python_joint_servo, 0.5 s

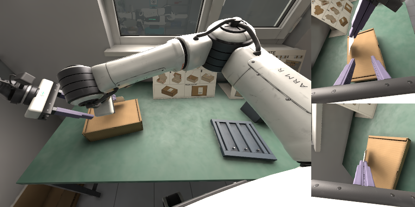R joints 105 2 -98 98 -121 87 10, 531 62 908, 71 -1 -71, -71 1 -71, 0. L joints 99 58 -101 95 -52 56 -72, 519 162 873, 14 -67 -73, -98 3 -21, 55. Torso joints 233. Base. Head -16 44. Camera 149 -22 1206, 69 -20 -69, -27 -96 0
right.servo_j([1.832, 0.035, -1.711, 1.719, -2.113, 1.521, 0.181])
right.gripper.move(0.000)
left.servo_j([1.722, 1.016, -1.762, 1.650, -0.905, 0.985, -1.258])
left.gripper.move(0.055)
torso.move(0.233)
base.move(0.000, 0.000, 0.000)
head.move(-0.277, 0.768)

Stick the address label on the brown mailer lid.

right.servo_j([1.791, 0.023, -1.753, 1.777, -2.162, 1.532, 0.265])
left.servo_j([1.697, 0.910, -1.749, 1.563, -0.887, 0.977, -1.239])
left.gripper.move(0.015)
head.move(-0.274, 0.768)
